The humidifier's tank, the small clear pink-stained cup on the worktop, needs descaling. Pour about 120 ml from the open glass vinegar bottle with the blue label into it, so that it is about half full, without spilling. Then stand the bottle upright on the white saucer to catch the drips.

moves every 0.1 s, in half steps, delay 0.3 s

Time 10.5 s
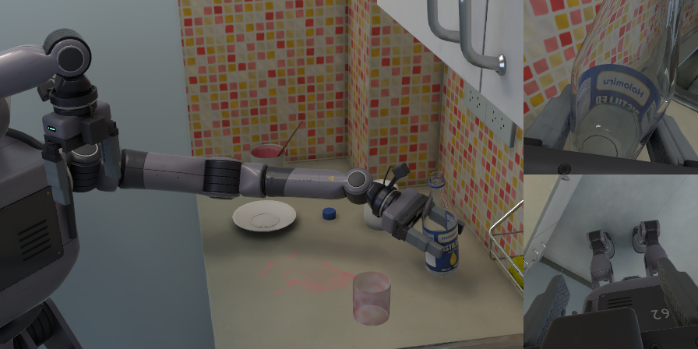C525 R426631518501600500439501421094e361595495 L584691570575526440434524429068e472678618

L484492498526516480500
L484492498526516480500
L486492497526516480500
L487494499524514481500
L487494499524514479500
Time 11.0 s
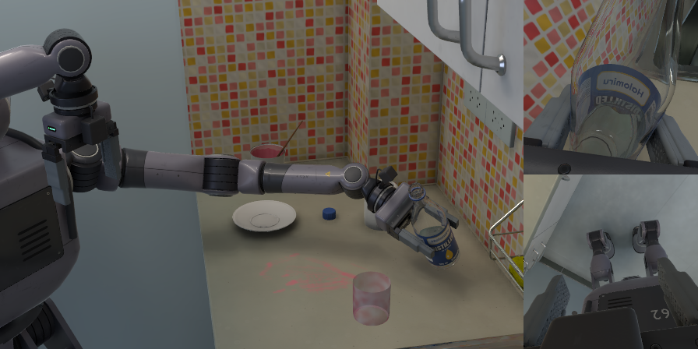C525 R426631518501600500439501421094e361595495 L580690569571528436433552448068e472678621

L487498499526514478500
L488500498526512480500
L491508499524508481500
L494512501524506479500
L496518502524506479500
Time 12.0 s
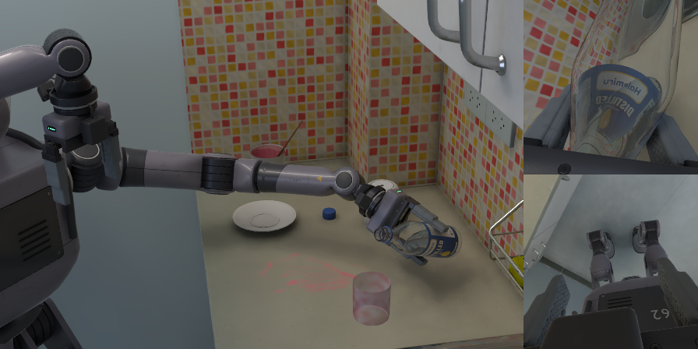C525 R426631518501600500439501421094e361595495 L576694568571533437453588493068e470679627

L499506503511500491500
L497504499506500493500
L498500501
hold
hold
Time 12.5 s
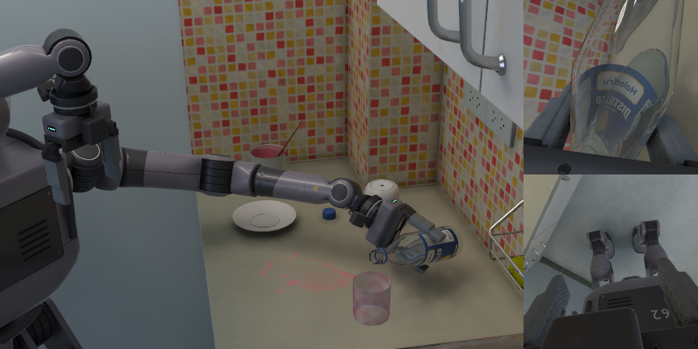C525 R426631518501600500439501421094e361595495 L576699569574533441464593506068e469681628

hold
hold
hold
hold
hold
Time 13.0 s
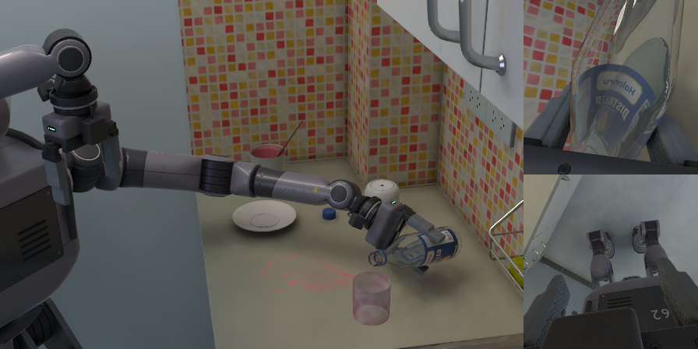C525 R426631518501600500439501421094e361595495 L576699569574532441464593506068e468681628

L503492501503500497500
L506490504506500493500
L506490504509500490500
L503492503512500486500
L502490504513500484500
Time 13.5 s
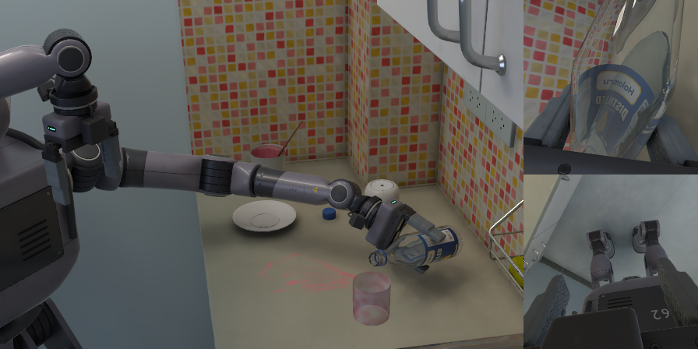C525 R426631518501600500439501421094e361595495 L576698569575532441466594507068e469681628

L502488504511500485500
L501490502509500490500
L500490500508500492500
L500488500508500492500
L498488501505500491500
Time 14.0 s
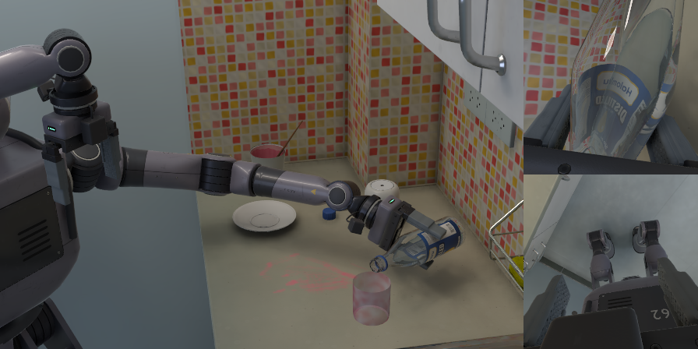C525 R426631518501600500439501421094e361595495 L577697570578528444477596516068e468680629

L498488501505500491500
L498490501506500493500
L500488500504500494500
L500488500503500497500
L500490500503500497500
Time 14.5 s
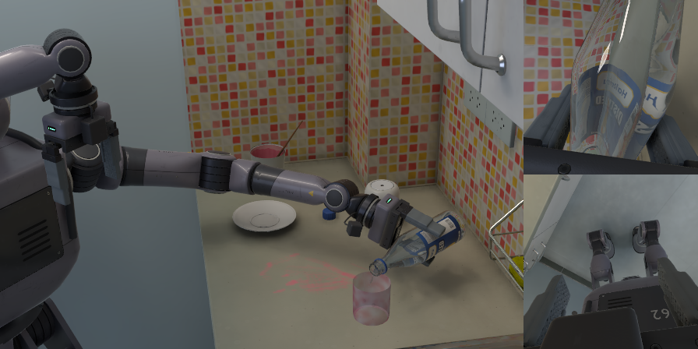C525 R426631518501600500439501421094e361595495 L577695570580526446484596522068e468680630

hold
hold
L498496501
L498494501502500499500
hold
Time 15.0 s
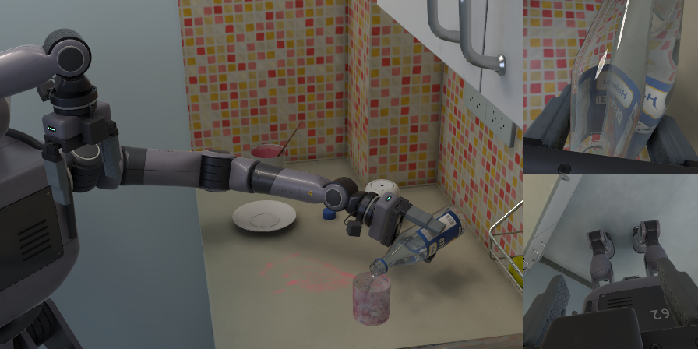C525 R426631518501600500439501421094e361595495 L577693570581525447487596525068e468679630

L499494498501500497500
hold
L497496499
hold
L498496501502500499500
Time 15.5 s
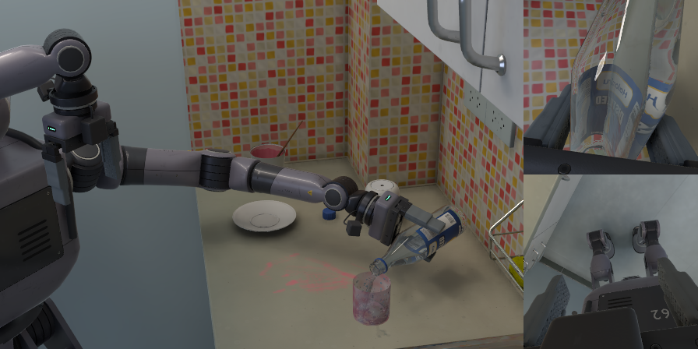C525 R426631518501600500439501421094e361595495 L577693570581525447488596526068e468679630

L500494500
hold
L500496500499500498500
L498496501
hold
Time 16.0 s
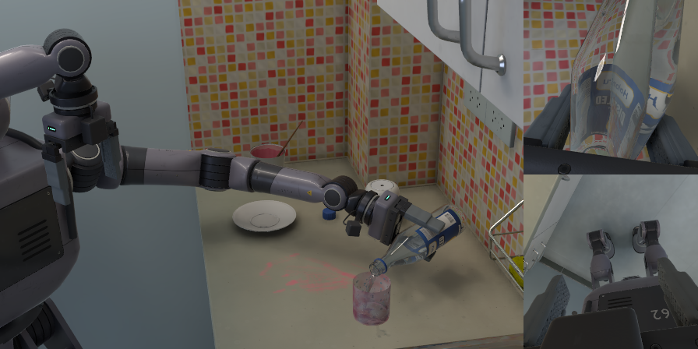C525 R426631518501600500439501421094e361595495 L577692570581525447488596527068e468678631

L498494501502500499500
L500494500
L500494500501500497500
hold
L498496501
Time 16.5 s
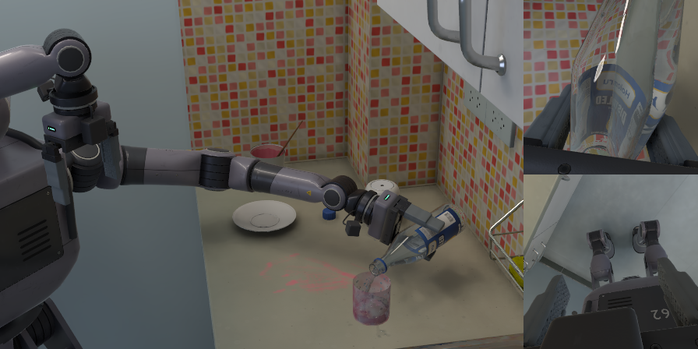C525 R426631518501600500439501421094e361595495 L577692570581524447489596527068e468678631

L498494501502500499500
hold
hold
L500496500499500498500
L500494500
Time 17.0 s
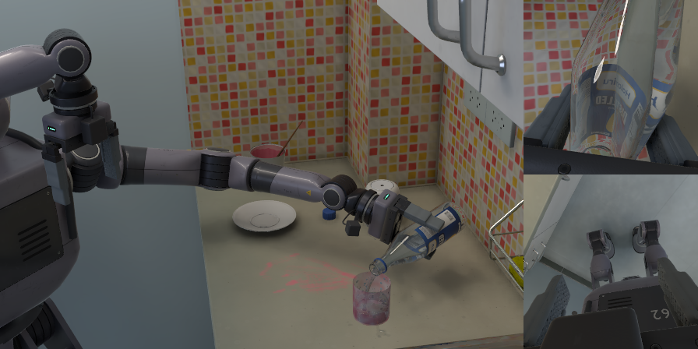C525 R426631518501600500439501421094e361595495 L577691570582524447490595528068e468678631

L498494501502500499500
L498494501502500499500
hold
L499496498501500497500
hold
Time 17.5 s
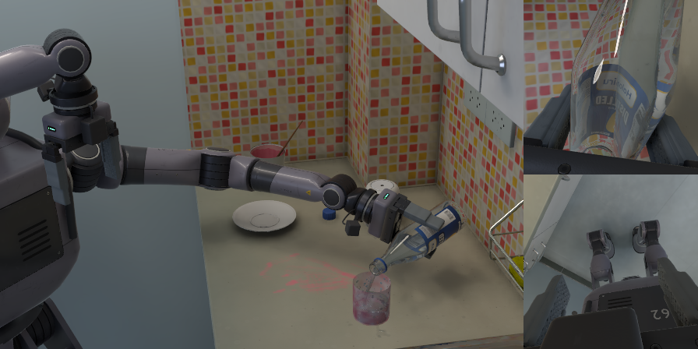C525 R426631518501600500439501421094e361595495 L577691570582524448491595529068e468678631

hold
L501506502496500506500
L501516502490500513500
L501524502484500518500
L498528501479500522500
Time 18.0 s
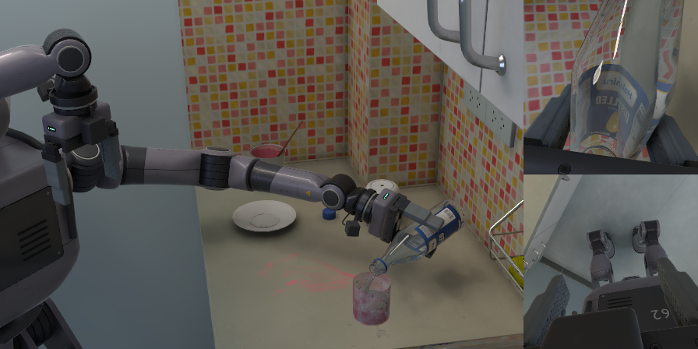C525 R426631518501600500439501421094e361595495 L577691569582523448492595529068e468678631

L497524499478500525500
L497514497480500524500
L497506497483500520500
L496504495487500516500
L497500499493500509500
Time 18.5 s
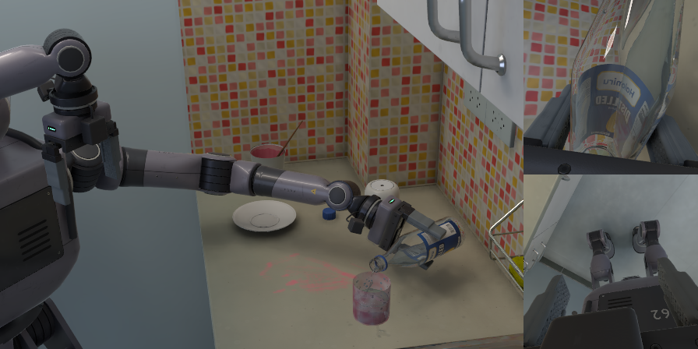C525 R426631518501600500439501421094e361595495 L577697570577529444474596514068e469680629

hold
hold
hold
hold
hold
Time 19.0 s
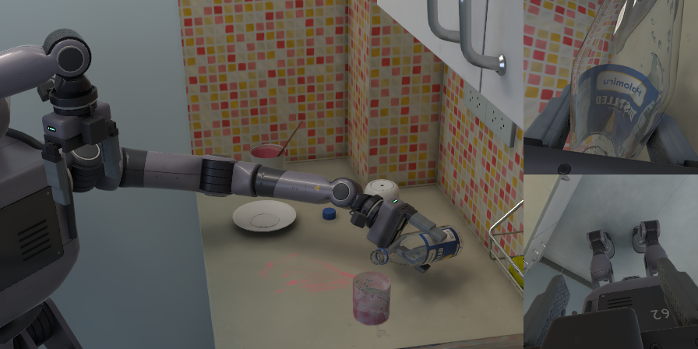C525 R426631518501600500439501421094e361595495 L577698569574532441464593506068e469680627

hold
hold
hold
hold
hold
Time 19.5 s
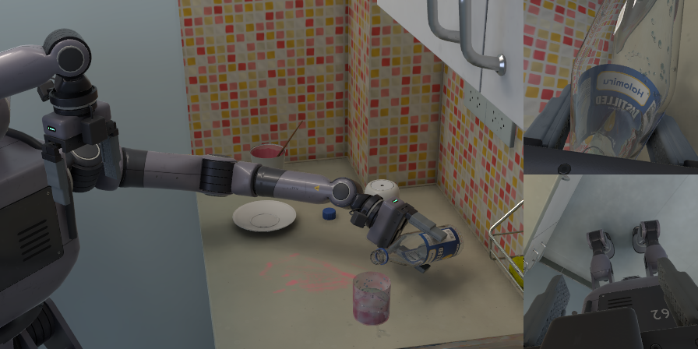C525 R426631518501600500439501421094e361595495 L577698569574532441464593506068e469680627

hold
hold
hold
hold
hold
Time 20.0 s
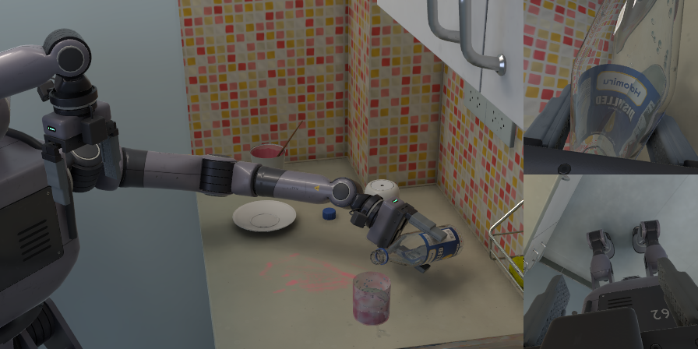C525 R426631518501600500439501421094e361595495 L577698569574532441464593506068e469680627

hold
hold
hold
hold
hold
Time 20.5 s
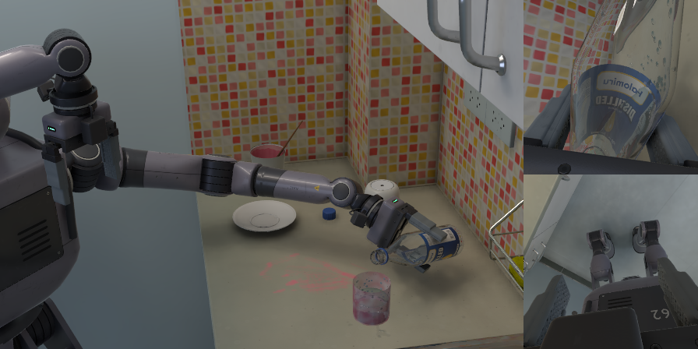C525 R426631518501600500439501421094e361595495 L577698569574532441464593506068e469680627

hold
hold
hold
hold
hold
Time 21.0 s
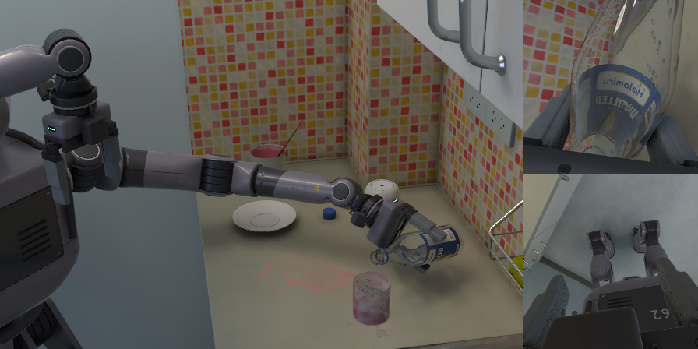C525 R426631518501600500439501421094e361595495 L577698569574532441464593506068e469680627

hold
hold
hold
hold
hold
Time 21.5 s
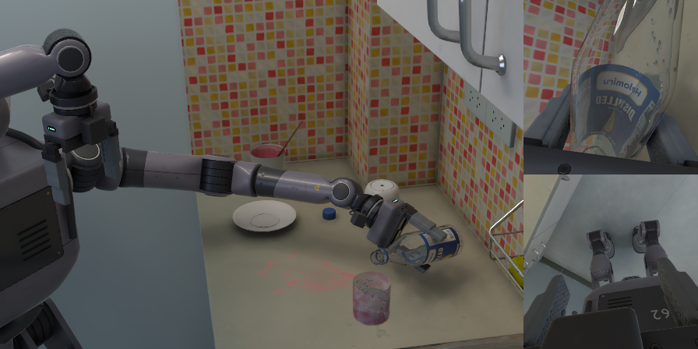C525 R426631518501600500439501421094e361595495 L577698569574532441464593506068e469680627

hold
hold
hold
hold
hold
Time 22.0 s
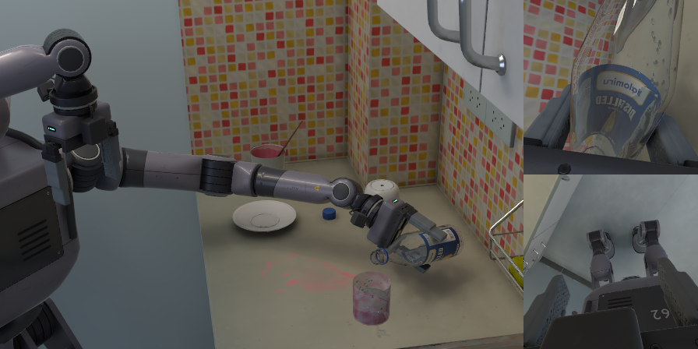C525 R426631518501600500439501421094e361595495 L577698569574532441464593506068e469680627

hold
hold
hold
hold
hold
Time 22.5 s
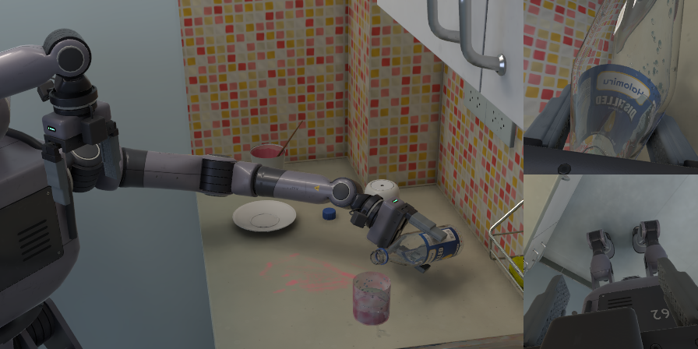C525 R426631518501600500439501421094e361595495 L577698569574532441464593506068e469680627

hold
hold
hold
hold
hold
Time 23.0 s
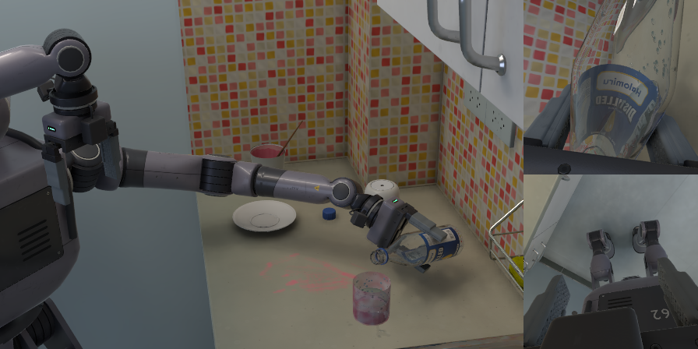C525 R426631518501600500439501421094e361595495 L577698569574532441464593506068e469680627

hold
hold
hold
hold
hold
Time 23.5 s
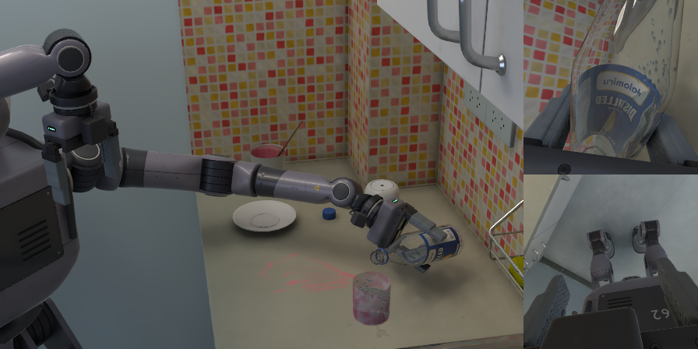C525 R426631518501600500439501421094e361595495 L577698569574532441464593506068e469680627

hold
hold
hold
hold
hold
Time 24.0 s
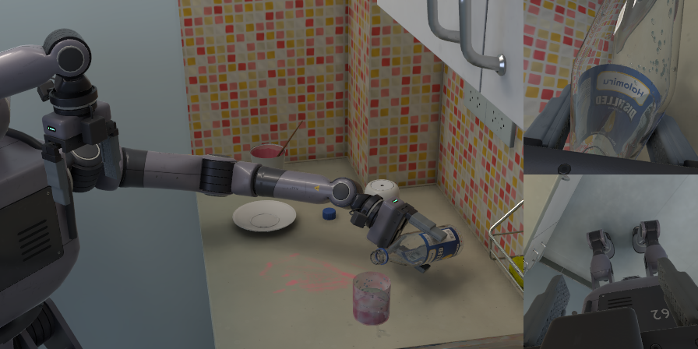C525 R426631518501600500439501421094e361595495 L577698569574532441464593506068e469680627

hold
hold
hold
hold
hold
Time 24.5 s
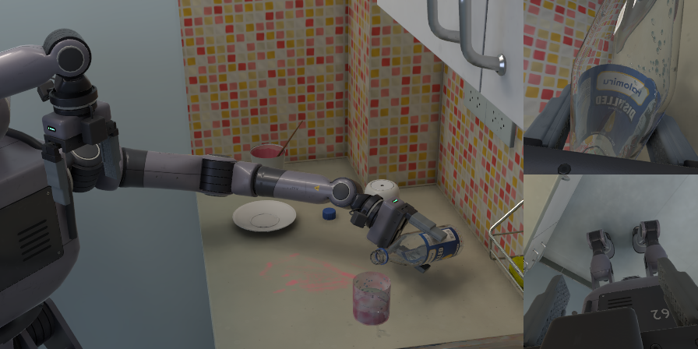C525 R426631518501600500439501421094e361595495 L577698569574532441464593506068e469680627

hold
hold
hold
hold
hold
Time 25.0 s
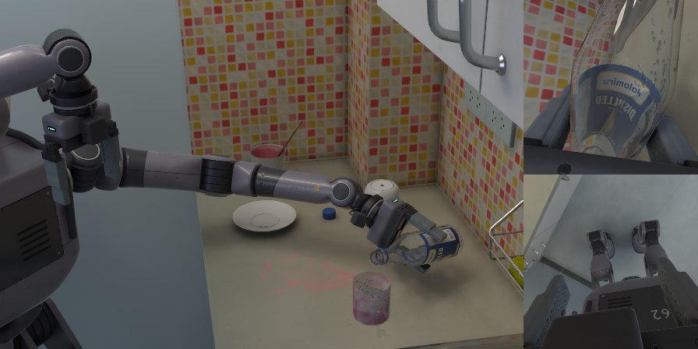C525 R426631518501600500439501421094e361595495 L577698569574532441464593506068e469680627

hold
hold
hold
hold
hold
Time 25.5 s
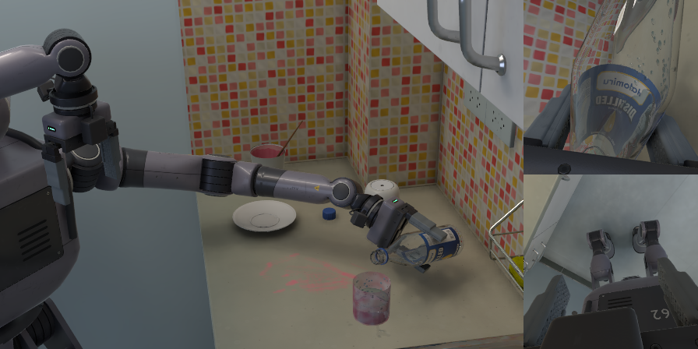C525 R426631518501600500439501421094e361595495 L577698569574532441464593506068e469680627

hold
hold
hold
hold
hold
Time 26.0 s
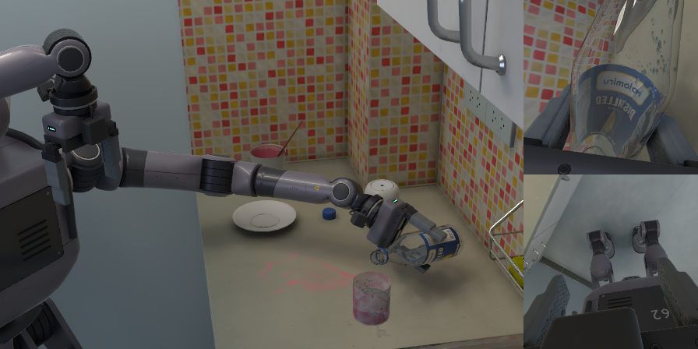C525 R426631518501600500439501421094e361595495 L577698569574532441464593506068e469680627

hold
hold
hold
hold
hold
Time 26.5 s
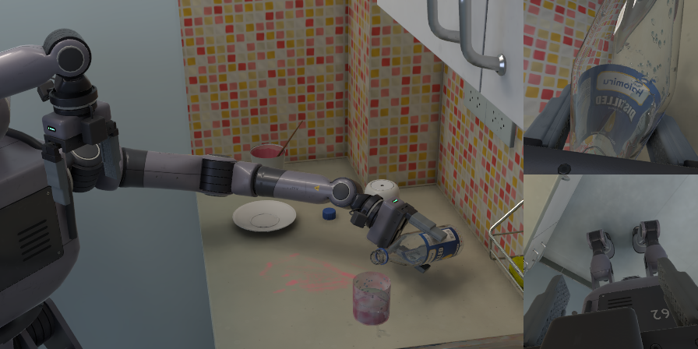C525 R426631518501600500439501421094e361595495 L577698569574532441464593506068e469680627

hold
hold
hold
hold
hold
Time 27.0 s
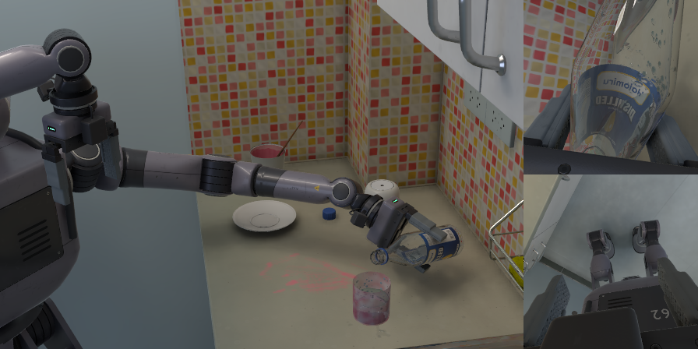C525 R426631518501600500439501421094e361595495 L577698569574532441464593506068e469680627

hold
hold
hold
hold
hold
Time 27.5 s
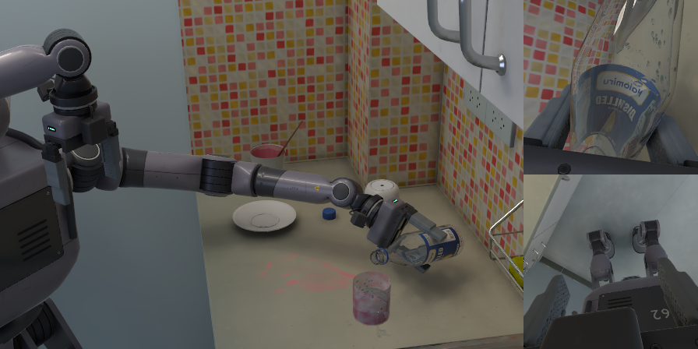C525 R426631518501600500439501421094e361595495 L577698569574532441464593506068e469680627

hold
hold
hold
hold
hold
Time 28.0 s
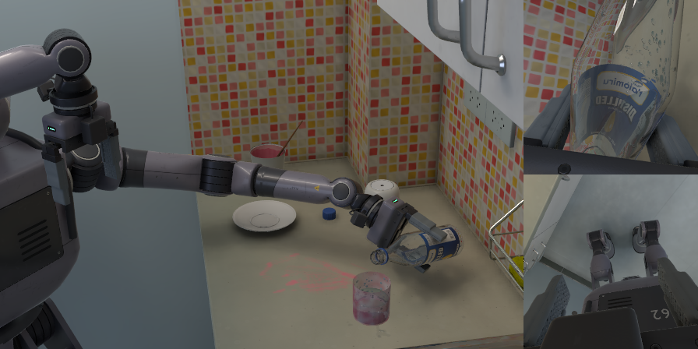C525 R426631518501600500439501421094e361595495 L577698569574532441464593506068e469680627

L498494501496500502500
L498492501493500505500
L500488500491498508500
L499484498486498513500
L497480497479498518500
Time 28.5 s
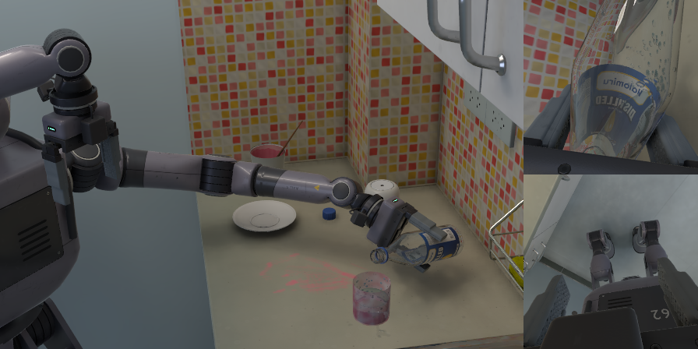C525 R426631518501600500439501421094e361595495 L577698569574532440463593505068e469680627

L497476497474496522500
L497474499473496522500
L494474502473496522500
L485478511474498522500
L474480522476496521500
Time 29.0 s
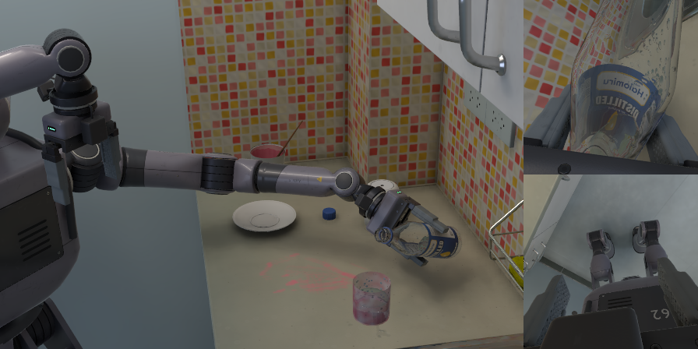C525 R426631518501600500439501421094e361595495 L576694569570532437450586488068e470679627

L461484536478496520500
L452488544478496520500
L443492555479498518500
L436496560481498517500
L436496560485498515500
